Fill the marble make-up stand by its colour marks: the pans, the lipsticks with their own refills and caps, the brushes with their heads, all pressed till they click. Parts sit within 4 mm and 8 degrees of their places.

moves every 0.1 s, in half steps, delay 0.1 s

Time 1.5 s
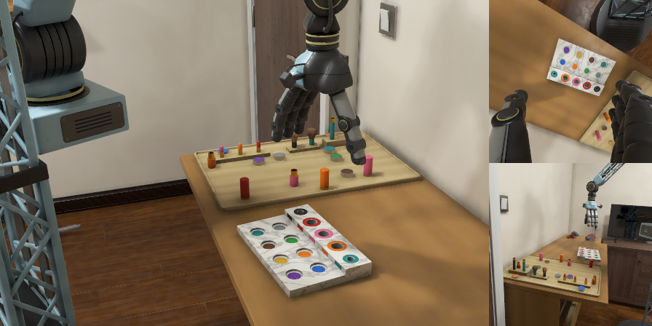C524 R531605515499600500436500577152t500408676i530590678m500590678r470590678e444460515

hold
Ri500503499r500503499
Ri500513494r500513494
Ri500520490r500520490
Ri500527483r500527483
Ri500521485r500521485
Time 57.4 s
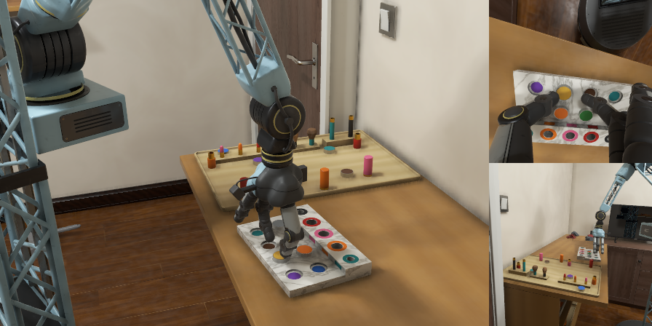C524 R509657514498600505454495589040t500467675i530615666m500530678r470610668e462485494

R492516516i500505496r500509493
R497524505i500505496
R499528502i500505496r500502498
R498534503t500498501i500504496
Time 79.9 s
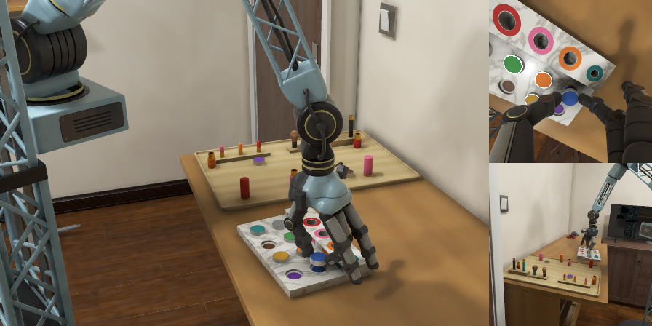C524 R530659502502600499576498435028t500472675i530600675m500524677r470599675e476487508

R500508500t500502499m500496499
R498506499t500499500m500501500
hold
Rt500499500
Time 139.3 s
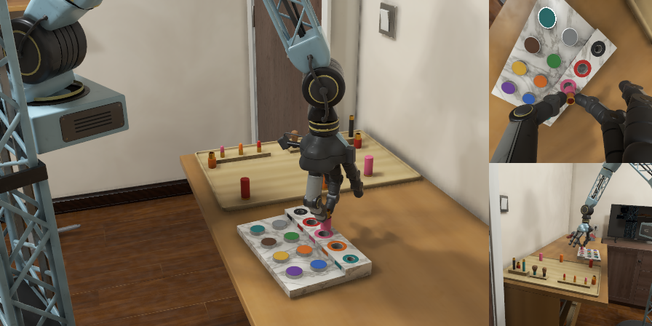C524 R536649528503600504556495583012t500481676i530596676m500516678r470600674e478478529

hold
hold
hold
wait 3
R494504501501500498500
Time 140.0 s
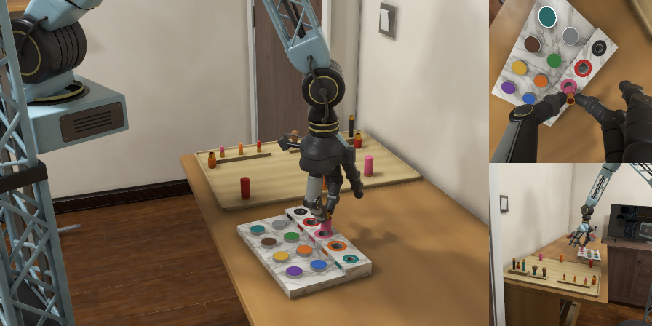C524 R536649528503600504556495583012t500481676i530596676m500516678r470600674e478479530

R492508502
R492510502
R497510501
R500512500
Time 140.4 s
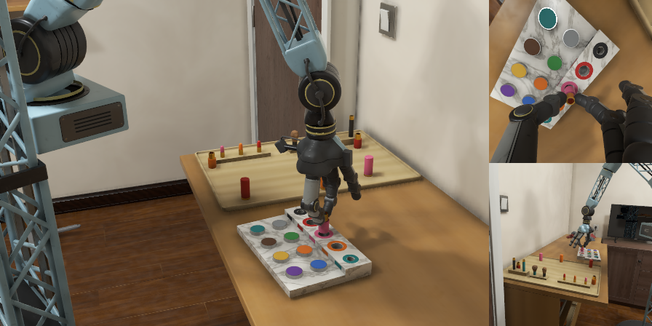C524 R535651528504600504556494583012t500481676i530596676m500516678r470600674e478479529

R501514498
R500518500
R500520500
R500518500
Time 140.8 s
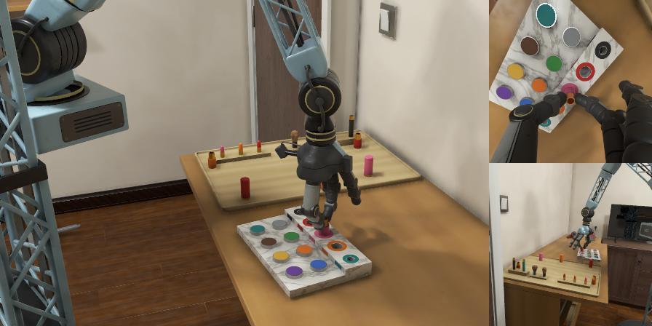C524 R535654528504600504556494583012t500481676i530596676m500516678r470600674e480481528

R500512500
R499506502
hold
hold
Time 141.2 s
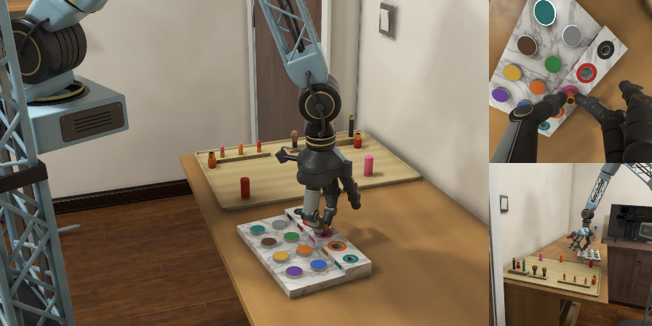C524 R535656528504600504556494583012t500481676i530596676m500516678r470600674e482483528

hold
R500500500t500505498m500493498
R500502500t500499500m500499500
Rm500501500
Rt500499500
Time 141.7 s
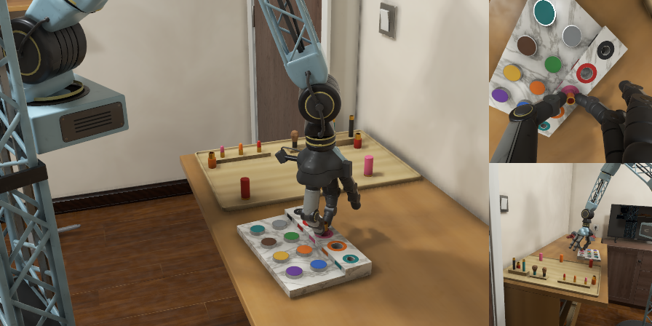C524 R535656528504600504556494583013t500481676i530596676m500517678r470600674e482483528

Rt500499500m500501500
Rt500499500
Rt500495500i500502499m500505500r500502499
Rt500491500i500515492m500508500r500512492
Ri500522487r500518488
Rt500495500i500520487m500505500r500517488
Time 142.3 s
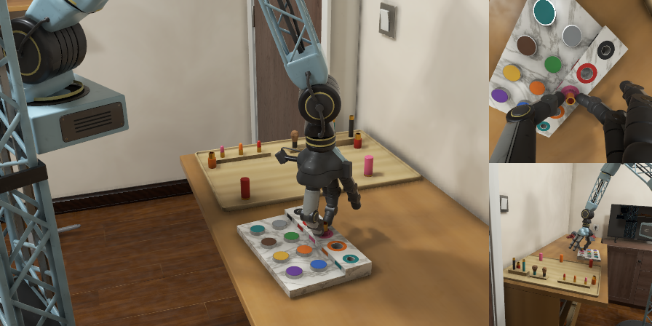C524 R535656528504600504556494583023t500476676i530600674m500522678r470604672e482483528

Ri500512491r500512490
R500492500i500508493r500507494
R501482503i500506495r500505496
R504466512500496500500
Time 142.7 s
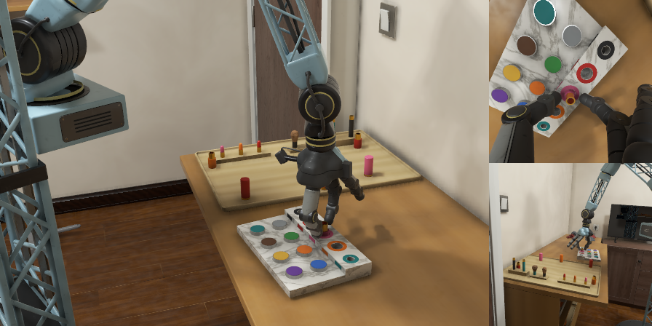C524 R535656528504600504556494583033t500471676i530620661m500527678r470622660e482483528

R508454527500490500500i500502498r500501499
R517448553498482499500
R525450577499474497500t500501500m500499500
R532456596499468497500t500502499m500497499
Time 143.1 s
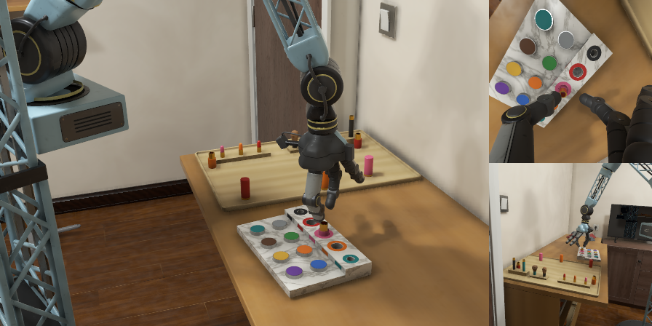C524 R537648534504600504550494586033t500471676i530622659m500527678r470623659e478478532

R534466603499464497500t500505499i500501499m500492498r500500499
R535472608498464496500t500500501i500504496m500499500r500503498
R534478610498464496500t500503499i500503497m500496499r500502498
R536482611499462497500t500500501i500505496m500502501r500504496
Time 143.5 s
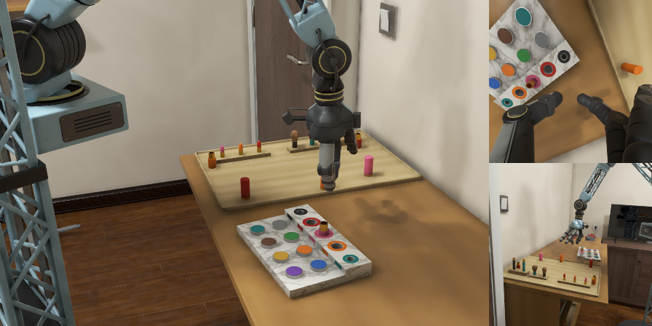C524 R543640554505600504528494596026t500473675i530620661m500522677r470621661e477474542

R535486608501462498500m500502501
R535490608501462496500
R536490611501464496500i500504496
R536492611501462496500i500503497
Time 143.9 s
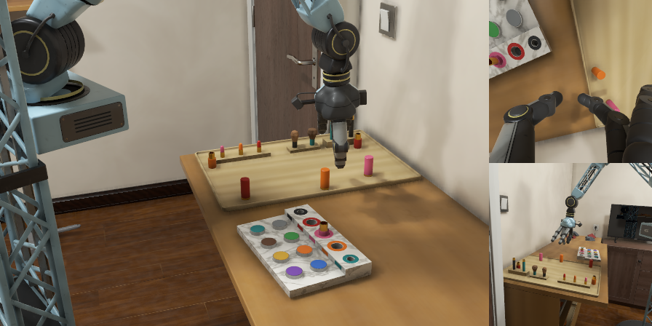C524 R550637576506600505501495600027t500473676i530622659m500524678r470624657e480476551

R537496609502462497500
R535498608502462497500
R534498610503464495500
R535500613503464495500
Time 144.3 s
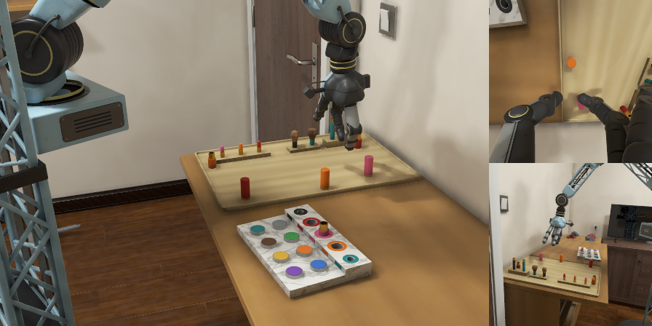C524 R558636599506599508474494596028t500473676i530622659m500524678r470624657e486481558

R534504610502462497500
R537508609501462496500
R537510609503462495500
R535512608503464495500
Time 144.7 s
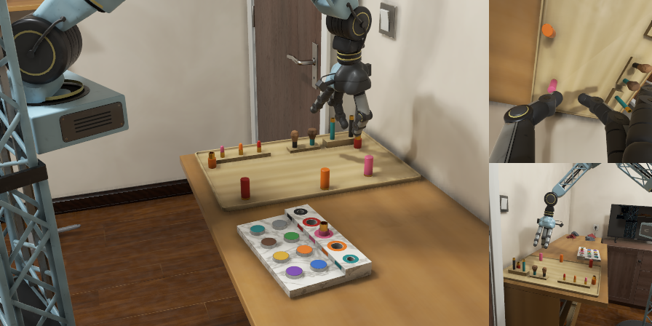C524 R565637622506599510449494586028t500473676i530622659m500524678r470625657e492489565

R535516608502464497500
R534522607502464497500
R533528604503464495500
R530536588505470496500
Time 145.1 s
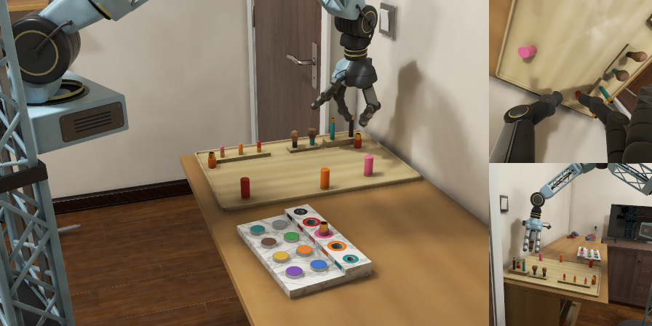C524 R572640644505599513429494570028t500473676i530622659m500524678r470625657e500501574

R523542569504476498500
R514542543501486498500
R507536519501494498500
R502524504
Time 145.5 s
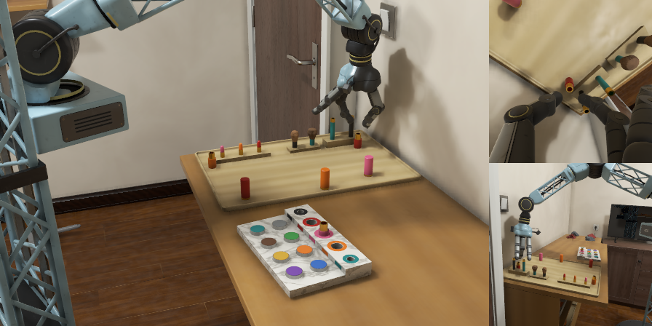C524 R577648659503599516417494556028t500473676i530622659m500524678r470625657e506515581

R501512498
hold
R497500501
hold
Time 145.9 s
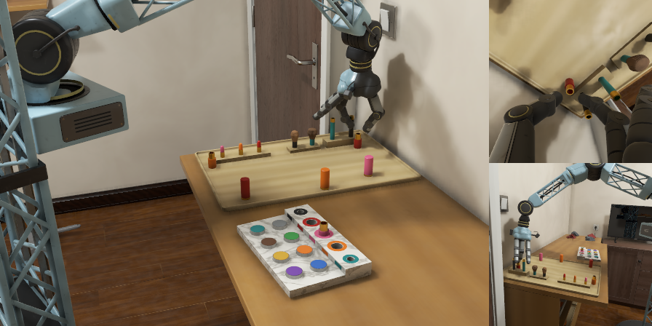C524 R577651660504599516417494555028t500473676i530622659m500524678r470625657e507517582

hold
R500500500
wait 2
R500506500
R498514499498500499500
R498524499
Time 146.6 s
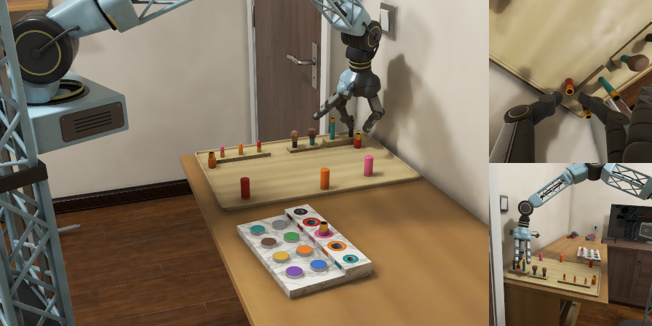C524 R577652660504599516417494556028t500473676i530622659m500524678r470625657e507518582

R499530502t500503500i500503498m500498500
R500528500t500506500m500495500
R501520498
R501508498t500506500m500495500
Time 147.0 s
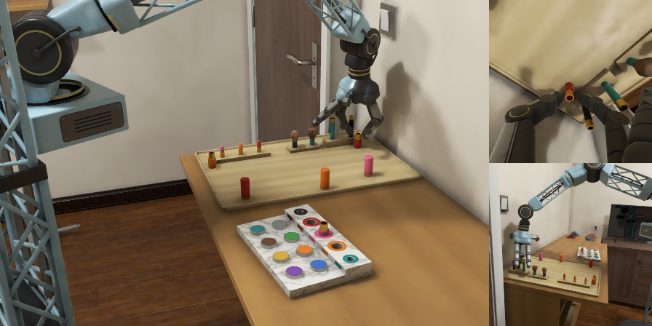C524 R577657660504599516417495556024t500476676i530623658m500523678r470625657e508521583

Rt500506500m500495500
R500500500m500495500
Rt500503499i500500501m500497499r500500501
Rt500505497i500495504m500491496r500495504
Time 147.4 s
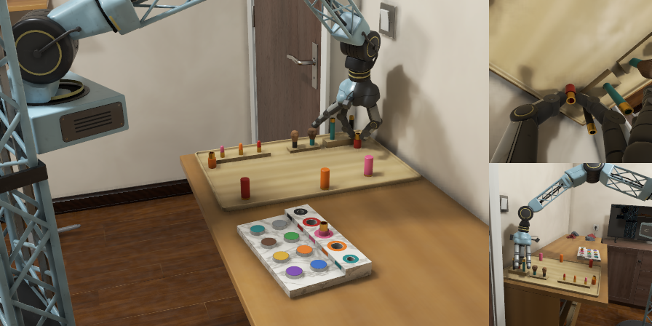C524 R577658660504599516417495556014t500481677i530625657m500518679r470625657e508521584

Rt500509496i500493506m500486494r500493506
Rt500509496i500490508m500486494r500490508
R500490500t500510496i500493505m500486494r500493505
R500478500i500496503r500496503
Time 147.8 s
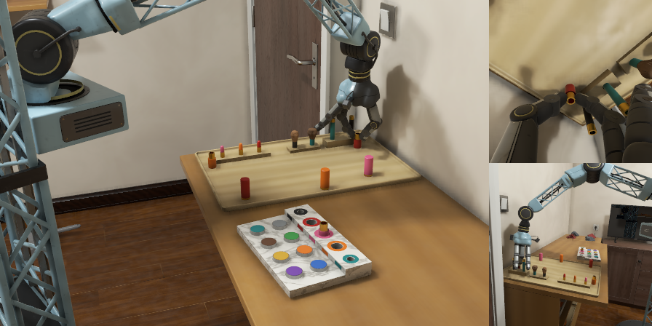C524 R577658660504599516417495556012t500482676i530614666m500517678r470614666e508521584

R500456500i500499501r500499501
R496440495i500501500r500501500
R489432471500510500500
R474438442500522500500
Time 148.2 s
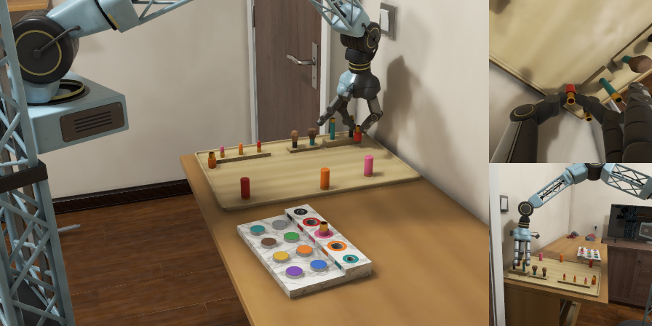C524 R577651659504599516417495556011t500482676i530609670m500517678r470609670e506516582

R464452413500532500500
R458468397499536502500
R455480392501538503500
R456486390501538503500
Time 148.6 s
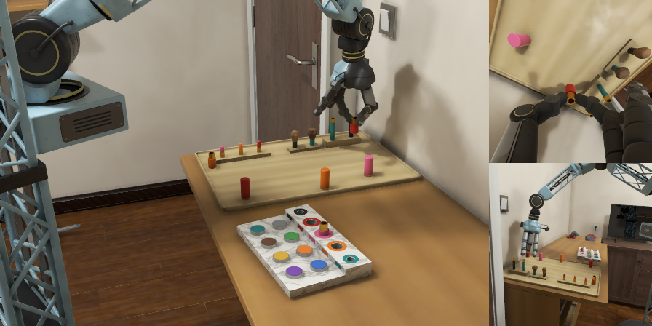C524 R571641644508599515430495571011t500482676i530608671m500517678r470608671e499499574

R454488389500538500500
R456492390499538502500
R455494392499540502500
R456496390499540502500
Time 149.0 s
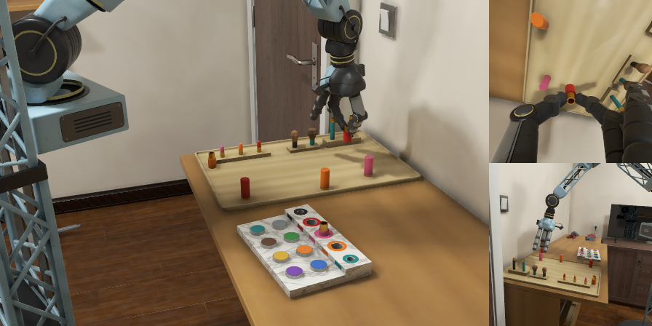C524 R562638621512599513452495587011t500482676i530608671m500517678r470608671e490486566

R454498389499540502500
R454500389499538502500
R456502390499538502500
R456502390500540500500
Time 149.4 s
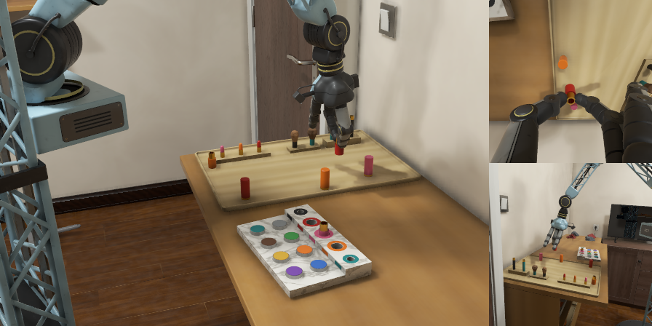C524 R553638598514599509478494597011t500482676i530608671m500517678r470608671e482477561

R456504390500540500500
R455506392499538502500
R456510390499538502500
R456514390499540502500
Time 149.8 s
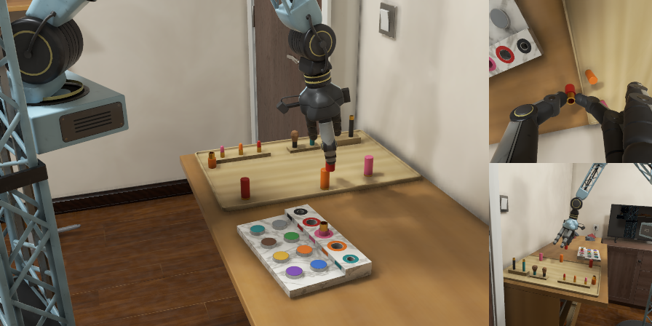C524 R544639576516599505506494600011t500482676i530608671m500517678r470608671e476471556

R456516390500540500500
R457520396500538500500
R462524407499532502500
R469528421499528502500
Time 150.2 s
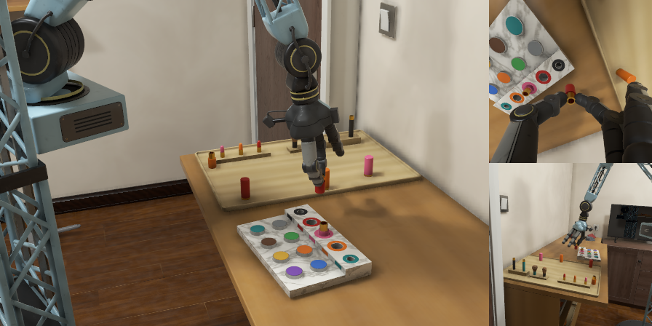C524 R535642554517599501533493594011t500482676i530608671m500517678r470608671e473470549

R478530447499520502500
R486528467498512499500
R495520487
R498510496
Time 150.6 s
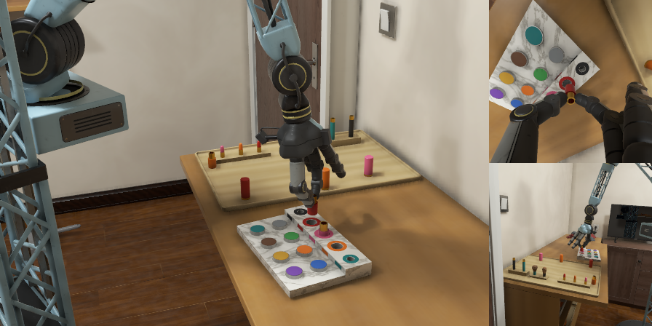C524 R530648542516599498547494588011t500482676i530608671m500517678r470607671e476472545

R500502500499500502500
hold
hold
hold
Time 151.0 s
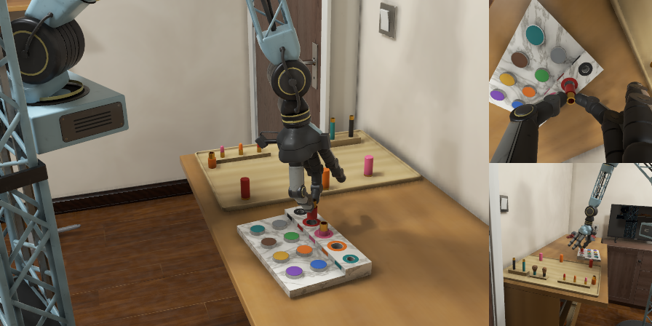C524 R530649541516599498548495588011t500482676i530608671m500517678r470607671e477473546

hold
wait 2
R497508501501500498500
R497514501
R498518499
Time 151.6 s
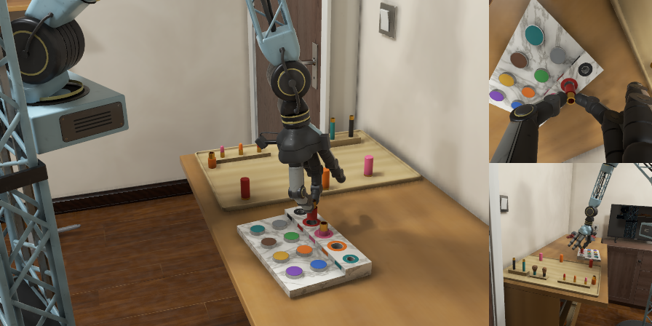C524 R529650541516599498548494588011t500482676i530608671m500517678r470607671e477473546

R498516499
R498518499
R500520500
R502518501
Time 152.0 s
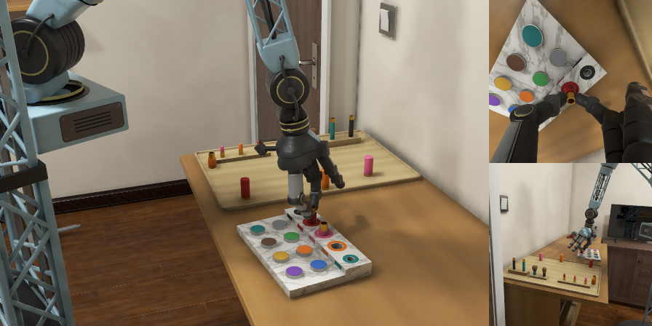C524 R529654541516599498548494588011t500482676i530608671m500517678r470607671e480476545

R500514500
hold
hold
R500500500
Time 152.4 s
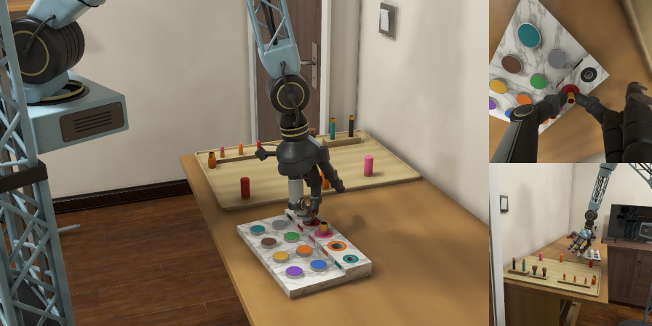C524 R529656541517599498548494588011t500482676i530608671m500517678r470607671e482478546

hold
Rt500507498i500500499m500489496r500500499
R500500500t500502499m500496499
R500502500t500499500i500501500m500501500r500501500
hold
Rt500499500m500501500
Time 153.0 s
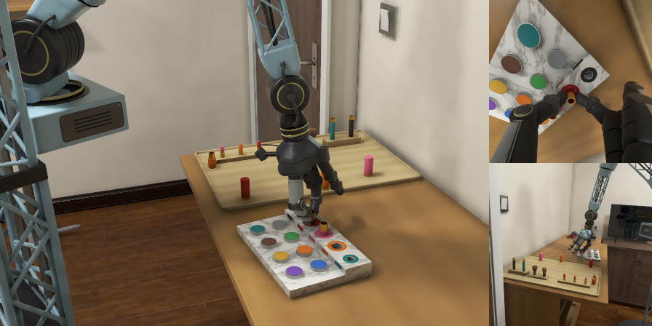C524 R529656541517599498548494588014t500481676i530605672m500518678r470605672e482478546

Rt500499500
Rt500497500i500500501m500503500r500500501
Rt500492500i500506496m500507500r500506496
Rt500491500i500511492m500508500r500511492
Ri500507495r500507495
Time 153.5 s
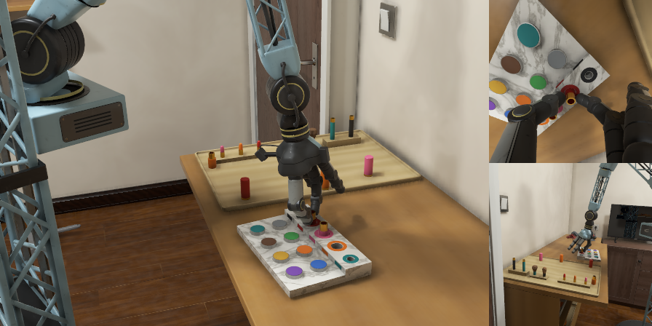C524 R529657541517599498548494588021t500478676i530609670m500522678r470609670e482479546

Ri500511491r500512491
R500498500i500509492m500501500r500509492
R500490500i500508493r500505496
R498482503i500508493r500505496
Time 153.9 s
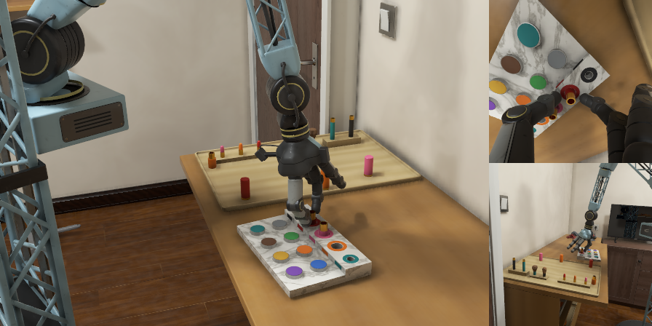C524 R529657541517599498548494588033t500471676i530618663m500527678r470619662e482478546

R490472515500504500500i500505496
R478468533500510500500i500504496r500504496
R462472559501516503500
R451478580502522504500t500502500i500501499m500498500
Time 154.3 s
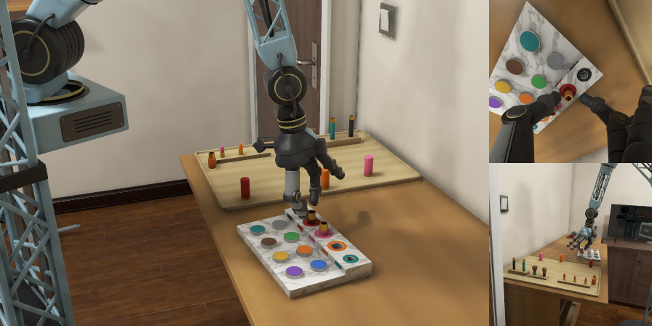C524 R527652544517599498550494586033t500471676i530624658m500527678r470622660e479474549

R443486595504526505500m500497499
R441490598504528505500t500505499i500496503m500493498r500502498
R438492598502528504500t500501500i500499500m500500501r500504496
R438494598502526504500t500504499i500499501m500496499r500504497
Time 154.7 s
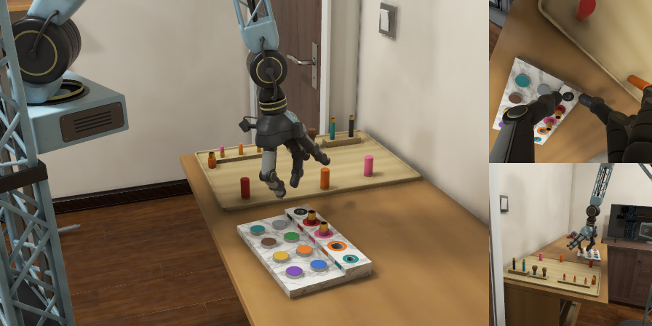C524 R516648561514599497565493576028t500473676i530624658m500524677r470620661e474469566

R437496600504526505500t500499500i500503498m500502501r500505496
R438496598505526503500t500499500r500505496
R438498598505528503500m500502501
R437500600505528503500
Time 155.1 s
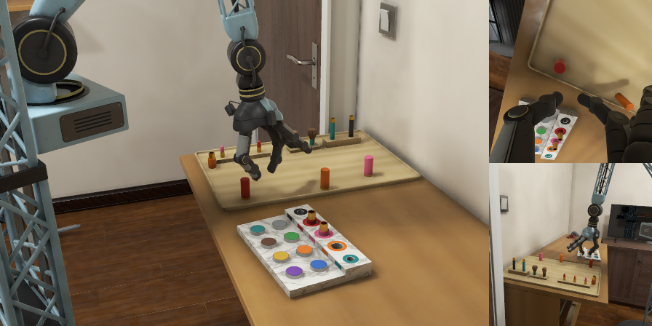C524 R504647581511599497578494562027t500474675i530625657m500524678r470624658e467467584

R438500598505526503500
R438500596505526503500
R437502597505526503500
R437504600507526504500
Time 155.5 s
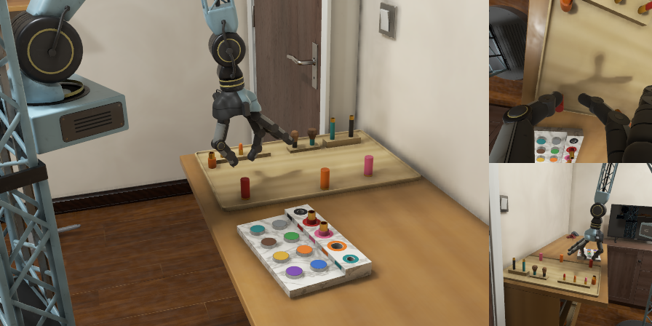C524 R491647601509600498589493545028t500473675i530625657m500524678r470625657e459466600

R438506598507526504500
R442508593506526502500
R447510585504524501500
R455512574504520501500
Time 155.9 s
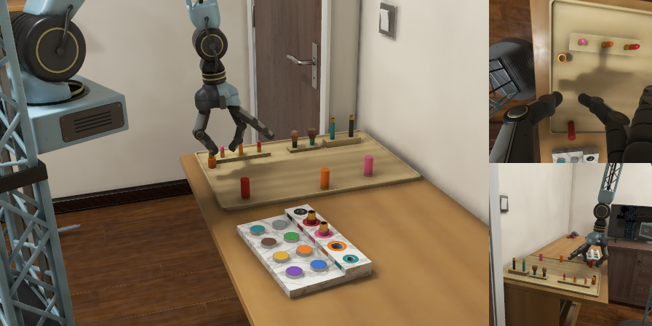C524 R478648621506600500596494527028t500473675i530625657m500524678r470625657e450466613

R467512553503514502500
R479512534503508502500
R489510517502504501500
R496506507
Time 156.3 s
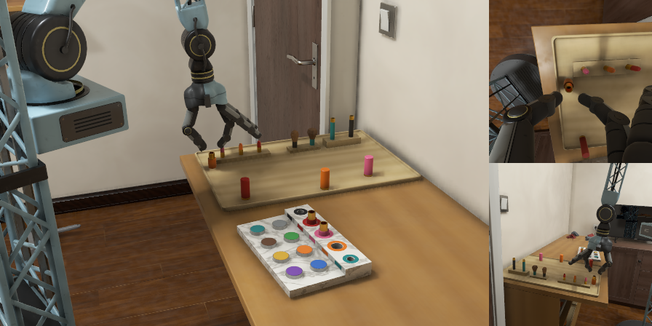C524 R471651632506600501599494516028t500473675i530625657m500524678r470625657e444469622

hold
hold
hold
hold
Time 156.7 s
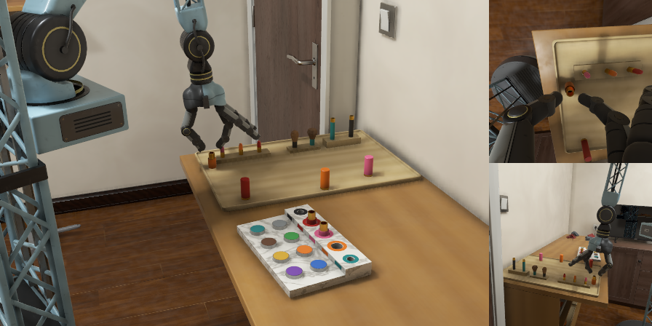C524 R470652633506600501599494515028t500473675i530625657m500524678r470625657e445469623

hold
R500506500
R502514501
R502524501
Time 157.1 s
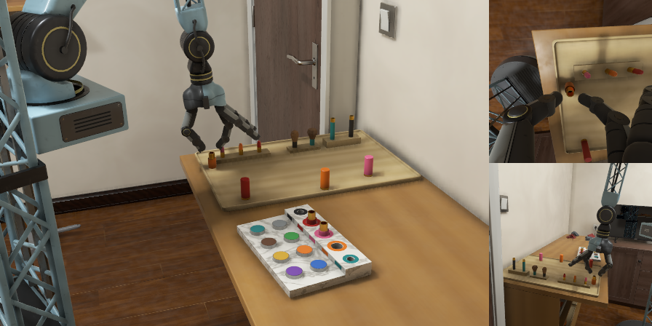C524 R470652633506600501599494515028t500473675i530625657m500524678r470625657e445470623

R503530499t500501500m500498500
R501526498t500504500m500495500
R500518500t500508500m500495500
R500508500t500509500m500495500
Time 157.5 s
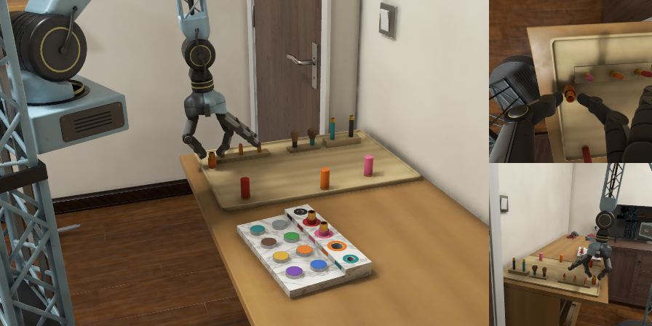C524 R470657633505600501599494515023t500475675i530625657m500522678r470625657e451474624

Rt500504500m500495500
Rt500504500m500495500
Rt500501499m500496498r500499501
Rt500505498i500497503m500491496r500495504
